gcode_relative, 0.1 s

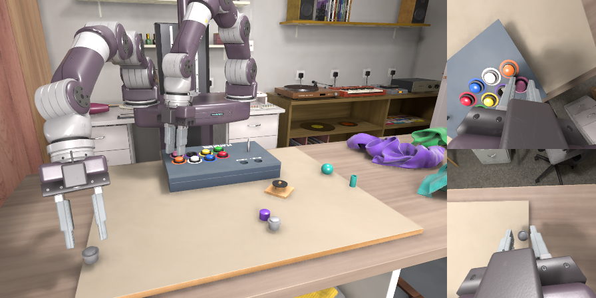R 705 -296 65, 44 9 -89, 18 -98 0, 37. L 382 -112 78, 10 -9 -99, -69 -73 0, 26. Base. Camera 1133 -192 353, -90 26 -34, 28 96 0

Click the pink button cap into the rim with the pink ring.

T2 G91 G1 X2.5 Y-2.0 Z4.0 A0.0 B0.0 C0.0 S35.1
